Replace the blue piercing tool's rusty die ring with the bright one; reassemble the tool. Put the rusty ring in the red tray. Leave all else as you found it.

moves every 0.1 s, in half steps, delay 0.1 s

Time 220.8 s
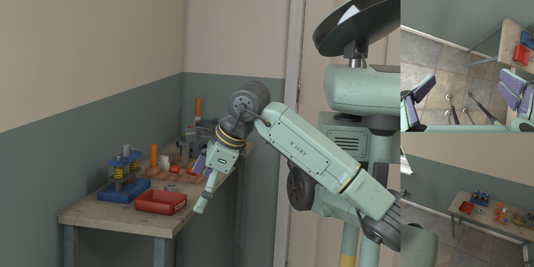C512 R502603591464587534505465594120e596604557

hold
B502497500
B507490500
B514480500
B520472500
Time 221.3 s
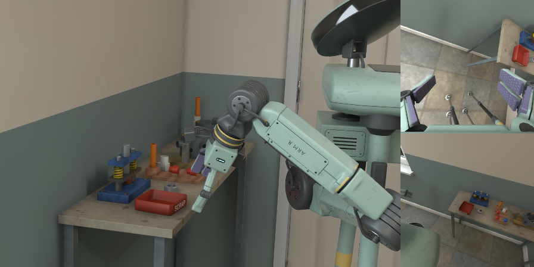C512 R500603594463586535505465593120e595604559

B524467501
B524467501
B521470500
B516477500
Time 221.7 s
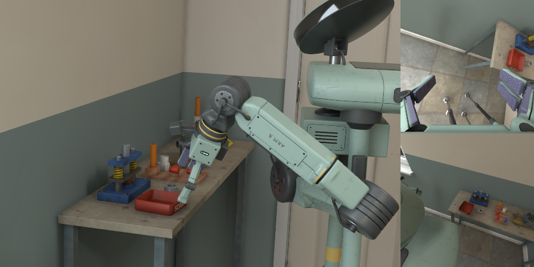C512 R492603609464587534505465594120e587604573

B510486500
hold
hold
hold
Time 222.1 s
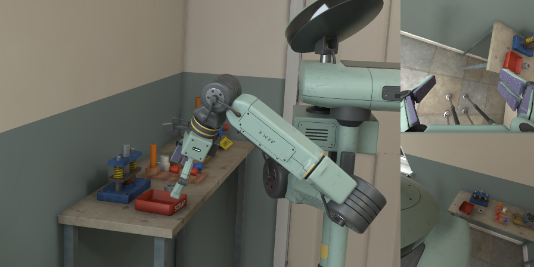C512 R489604615464587534505465594120e583604581

hold
hold
hold
hold
Re490514496
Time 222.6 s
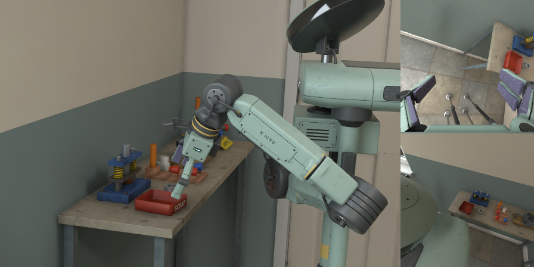C512 R489603614464587534505465594120e583604580

Re474528492
Re467536490
R500500506
R497500517499500501500
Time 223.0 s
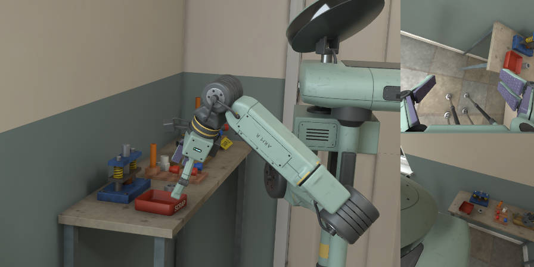C512 R489603614463586534505465593120e579609579

R496498538496502501500e506474503
R492496562496502501500e501458504
R488494584493504501500
R487494593492504503500
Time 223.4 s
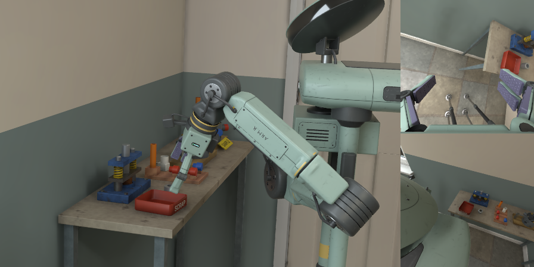C512 R488603624463587532506468594120e579605579

R487494602493504504500
R488494603493504504500
R487494605493506504500
R485494603493506504500e434444511
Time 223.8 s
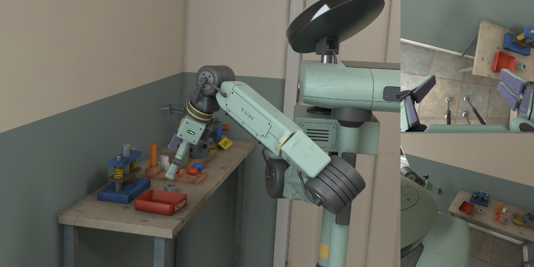C512 R485602646462588527510475596120e571593580

R485494603493504504500e428440516
R485494606493504504500
R487494605494504506500e415440532
R487492602494506506500e389464534
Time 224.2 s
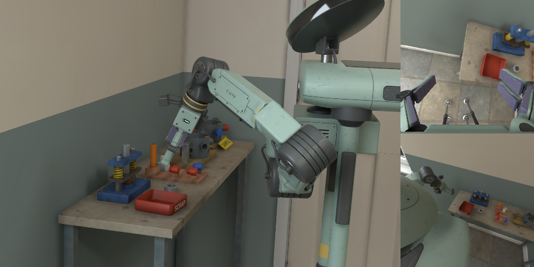C512 R481601669460589523513481597120e556579584

R485492603494506506500e363480542
R485494606493504504500e353484558
R485494603494504506500e362488572
R485494603493506507500e366492585
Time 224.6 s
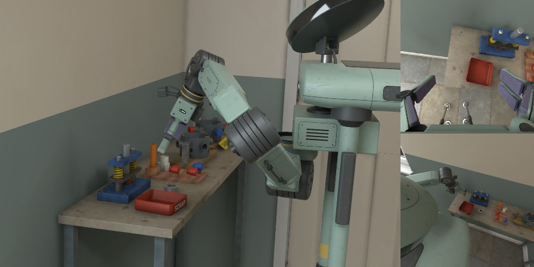C512 R478599691458589519517487598120e529572593

R485494603493506507500e372496599
R487494602494504506500e384502610
R487494605494504506500e405496614
R487494605493504507500e428488617
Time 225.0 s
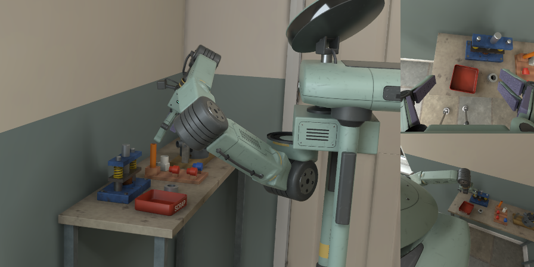C512 R475598713455588516520493598120e501571614

R488492601493504507500e444486611
R488492592494506506500e460488598
R489496571496504504500e470498577
R493498547e476508555
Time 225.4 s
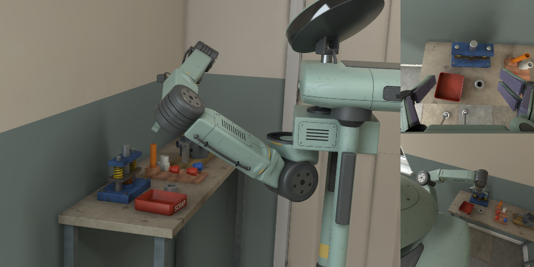C512 R472596734452587512523499597120e488568638

R496498524499502501500e486508528
R499500510e494504511
hold
R500500500
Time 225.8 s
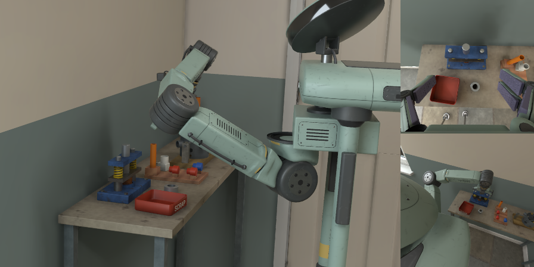C512 R472596739452587512524500597120e485569646

hold
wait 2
R487504502500500500460
R472510506500500497460
R446518512499500493460
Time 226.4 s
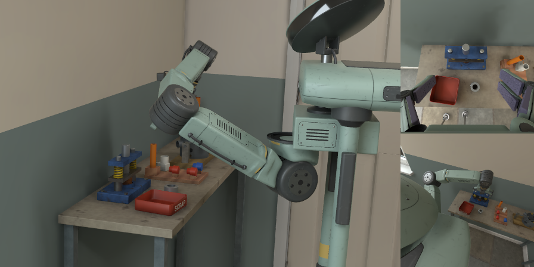C512 R471596739452587512524500597120e485569646

R427522515497502492460
R417526516497502492460
R418526515499502493460
R438520512500502494460
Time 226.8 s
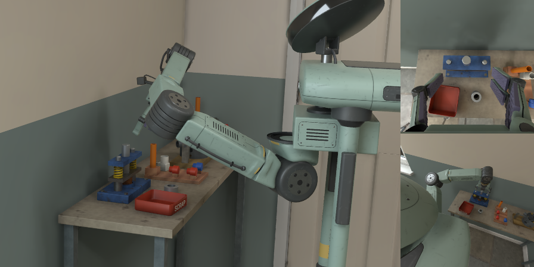C512 R456601741457590511525501597093e482573649

R462512507500500497460
R483504503500500500468
hold
hold
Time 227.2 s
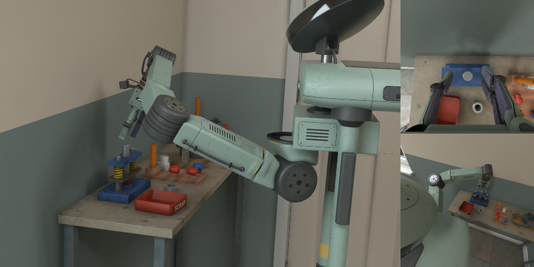C512 R447604743460591510526500597056e480576651

hold
hold
R500510500
R500524500
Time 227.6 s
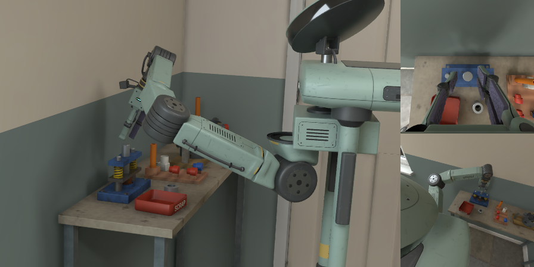C512 R447604743460591511526500597042e480576651

R500538500e490524496
R500544500
R500538500
R500526500501500499460
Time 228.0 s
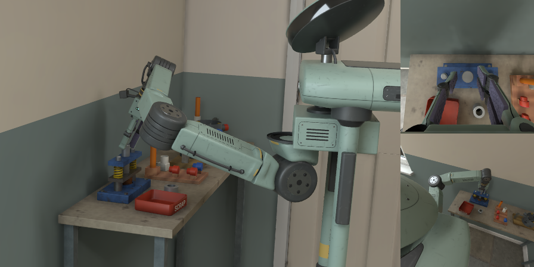C512 R447612743460591510526500597042e478580650

R500514500501500499460
R500506500500500500460
R500500500500500500462
hold
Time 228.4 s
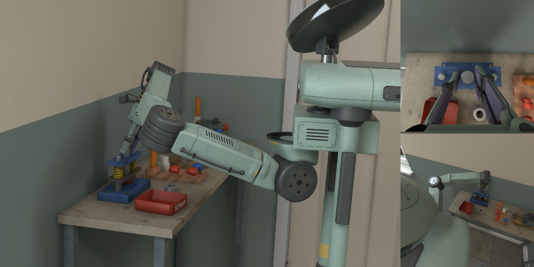C512 R447615743460591511526500597027e478582649

R500500500
hold
hold
hold
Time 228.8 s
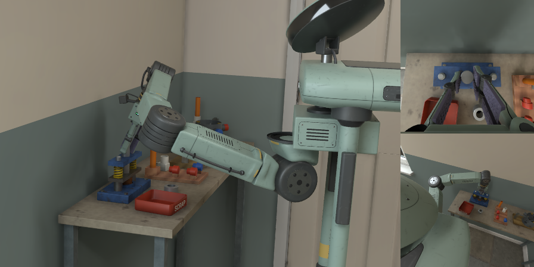C512 R447615743460591511526500597024e478582649

R500488500
R500476500
R500450500
R501426499
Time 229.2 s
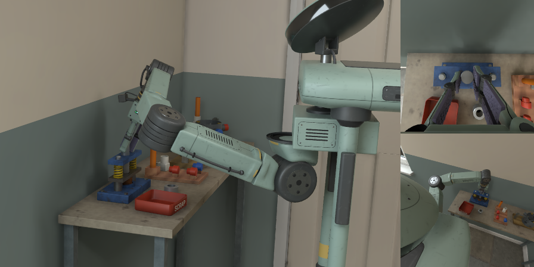C512 R447613743461592511526500597024e478581650

R500406483
R495410465
R490434436
R485462412
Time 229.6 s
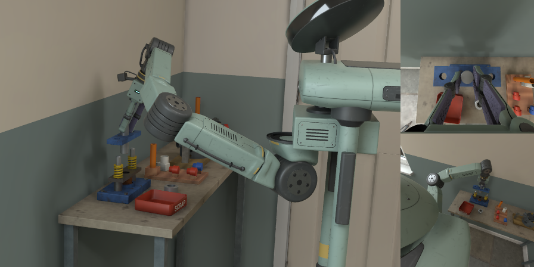C512 R446596738461591511526499597024e481574649

R481486397e516522418
R479498393e519530415
R479506393
R481512397
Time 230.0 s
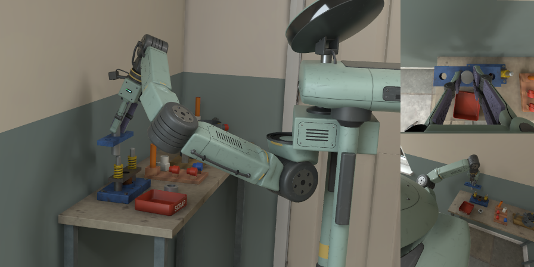C512 R442595717460591511526499597024e485577633

R484532411
R488558432
R494584460
R500594483
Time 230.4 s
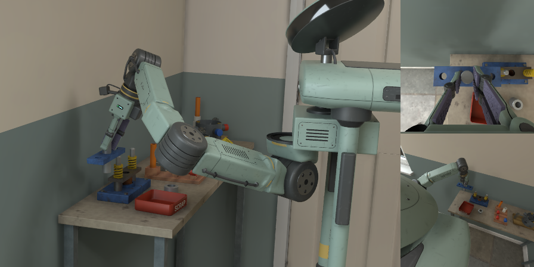C512 R438605699460591511526499597024e491586617

R503588497e500554477
R503572500
R503548500
R504524499
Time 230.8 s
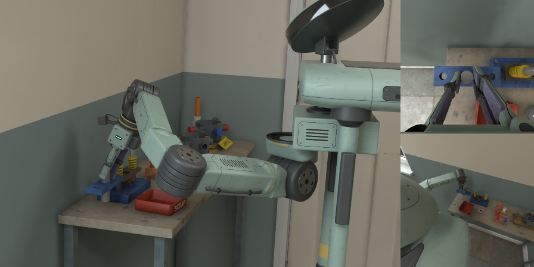C512 R438625698460591511526500597024e491598612

R504506499
R503496500
hold
hold
hold
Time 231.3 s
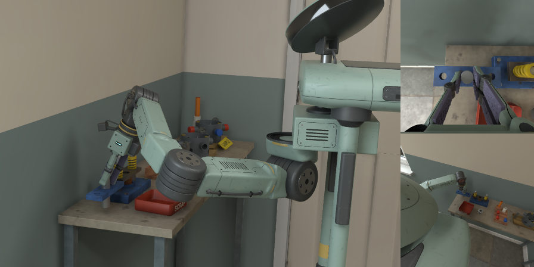C512 R438627698461591511526500597024e491600611

hold
hold
R501490499
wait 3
R503498500
R501504499
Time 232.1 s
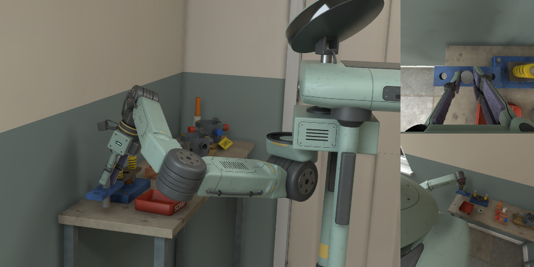C512 R438627698461591511526500597024e491600611

R501508499
R501508499
R503506500
R503504500
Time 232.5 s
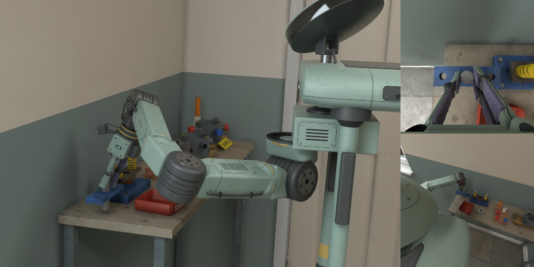C512 R438630698461591511526499597024e491601610

hold
R501500499
hold
hold
R500504500500500497515
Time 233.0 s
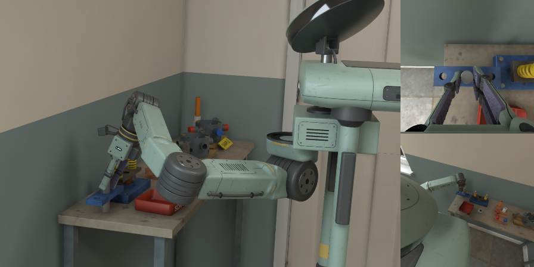C512 R438631698460591511526499597024e491601610

R500502500
R501500499500500500500
R501494499500500500532
R500482500500500500500
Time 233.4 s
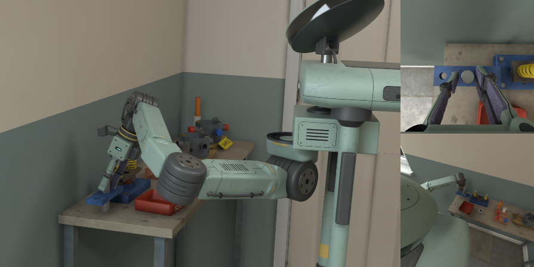C512 R438631698461591511526499597040e491602610

R499466501500504500500
R501440501494522497500
R503422506489542494500
R504428518486556492500
